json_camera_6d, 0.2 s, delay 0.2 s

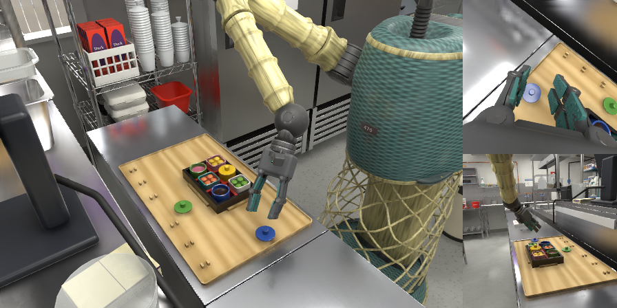R 81 136 916, -31 95 -2, -86 -27 43, 46. Base. Camera 739, -4 -82 -57
{"arm": {"position": [0.081, 0.136, 0.916], "rotation": [-0.404, -0.152, -0.902, -0.861, -0.268, 0.432], "gripper": 0.046}, "base": [0.000, 0.000, 0.000]}

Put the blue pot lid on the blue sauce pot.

{"arm": {"position": [0.086, 0.156, 0.917], "rotation": [-0.390, -0.157, -0.908, -0.870, -0.260, 0.419], "gripper": 0.046}, "base": [0.000, 0.000, 0.000]}
